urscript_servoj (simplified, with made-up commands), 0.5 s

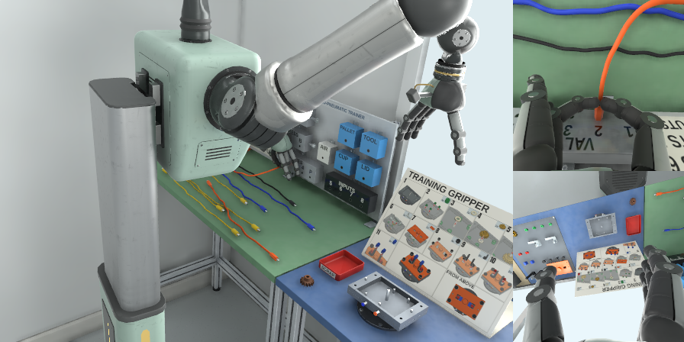R joints 151 44 -136 108 -80 38 51, 478 -312 1337, 0 0 -100, 0 100 0, 126, tips 0 -75 145, 23 74 147, 0 74 147, -23 74 147. L joints 76 49 -106 61 -54 1 19, 611 466 925, 15 2 -99, -8 100 1, 0, tips 0 12 130, 23 -86 142, 0 -6 132, -23 -79 144. Torso joints 914. Base. Camera -353 -964 1707, 47 78 -42, 87 -49 6
right: servoj([2.6302, 0.7611, -2.3743, 1.8881, -1.3983, 0.6686, 0.8826])
right: rq_move(0)
right: set_thumb([0.000, -0.075, 0.145])
right: set_index([0.023, 0.074, 0.147])
right: set_middle([0.000, 0.074, 0.147])
right: set_ring([-0.023, 0.074, 0.147])
left: servoj([1.3290, 0.8557, -1.8493, 1.0577, -0.9495, 0.0253, 0.3353])
left: rq_move(255)
left: set_thumb([0.000, 0.012, 0.130])
left: set_index([0.023, -0.086, 0.142])
left: set_middle([0.000, -0.006, 0.132])
left: set_ring([-0.023, -0.079, 0.144])
set_torso([0.914])
set_base([0.000, 0.000, 0.0000])

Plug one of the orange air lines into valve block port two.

right: servoj([2.6352, 0.7654, -2.3732, 1.8954, -1.4002, 0.6681, 0.8856])
left: servoj([1.3837, 0.9499, -1.8226, 1.2337, -1.0110, -0.0260, 0.3713])
left: rq_move(208)
left: set_thumb([0.000, 0.021, 0.129])
left: set_index([0.023, -0.103, 0.129])
left: set_middle([0.000, -0.019, 0.130])
left: set_ring([-0.023, -0.103, 0.130])
set_base([0.000, 0.000, -0.0006])
